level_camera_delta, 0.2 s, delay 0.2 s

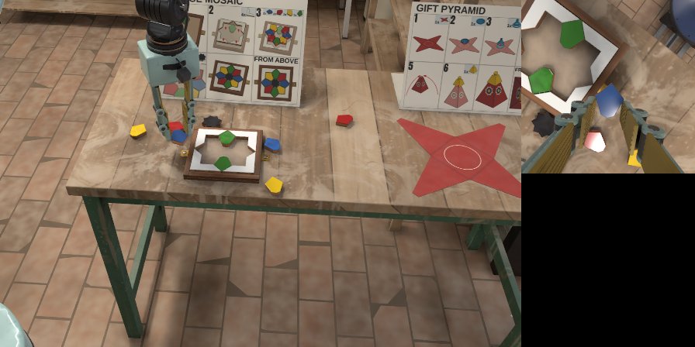R -192 831 998, 0 100 0, -91 0 -42, 41. Base. Camera 909, 2 70 71, 100 -3 0

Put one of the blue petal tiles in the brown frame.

R547500494500465499491 B500500500
